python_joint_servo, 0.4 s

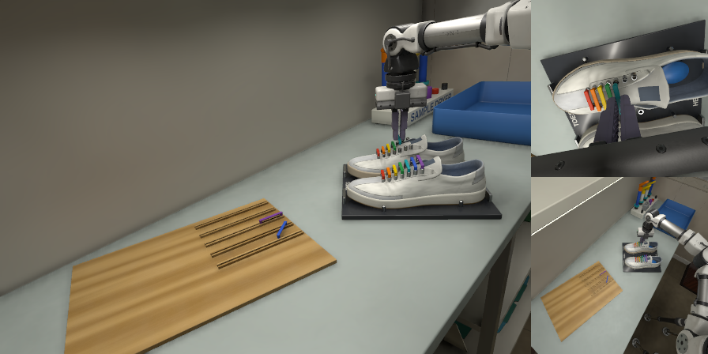R joints 82 102 -100 67 -75 85 39, 657 -481 917, 1 1 -100, -82 -57 -1, 5. Torso joints 614. Base. Camera 261 297 1212, 71 -58 -40, -67 -72 -14
arm.servo_j([1.440, 1.775, -1.747, 1.177, -1.306, 1.484, 0.672])
arm.gripper.move(0.005)
torso.move(0.614)
base.move(0.000, 0.000, 0.000)

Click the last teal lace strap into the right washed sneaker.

arm.servo_j([1.456, 1.756, -1.741, 1.185, -1.303, 1.462, 0.656])
arm.gripper.move(0.000)
